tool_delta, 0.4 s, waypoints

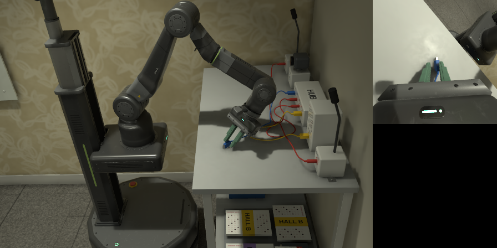R 82 815 1091, -54 84 -4, -62 -37 69, 21. Base. Camera 843, -5 55 83, 100 9 0

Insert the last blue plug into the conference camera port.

R497506507500500500499 B500500500
